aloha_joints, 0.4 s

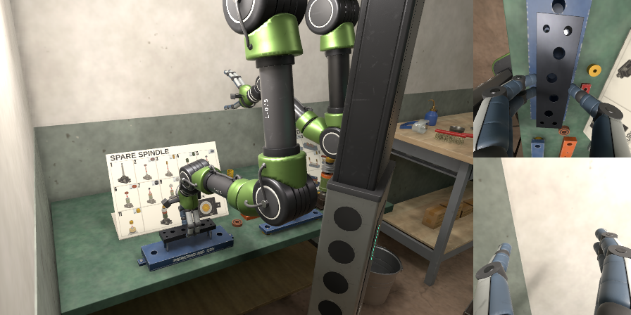R joints 17 -20 139 -1 -66 1, 514 -353 1236, 95 -30 4, -4 2 100, 126, tips 0 -75 146, 12 74 147, -12 74 147. L joints -20 -21 104 10 -44 166, 365 101 867, 0 -1 -100, 87 -50 1, 44, tips 0 32 145, 12 -29 146, -12 -29 146. Torso joints 790. Base. Camera -227 832 1489, 47 -81 -37, -86 -51 4
[-0.354, -0.364, 1.816, 0.167, -0.761, 2.895, 0.35, 0.000, 0.032, 0.145, 0.012, -0.029, 0.146, -0.012, -0.029, 0.146, 0.290, -0.350, 2.418, -0.014, -1.151, 0.012, 1.00, 0.000, -0.075, 0.146, 0.012, 0.074, 0.147, -0.012, 0.074, 0.147, 0.790, 0.000, 0.000, 0.000]

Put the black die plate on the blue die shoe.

[-0.356, -0.363, 1.806, 0.167, -0.750, 2.896, 0.23, 0.000, 0.001, 0.135, 0.012, -0.004, 0.137, -0.012, -0.004, 0.138, 0.291, -0.351, 2.418, -0.013, -1.150, 0.011, 1.00, 0.000, -0.075, 0.146, 0.012, 0.074, 0.147, -0.012, 0.074, 0.147, 0.790, 0.000, 0.000, 0.001]
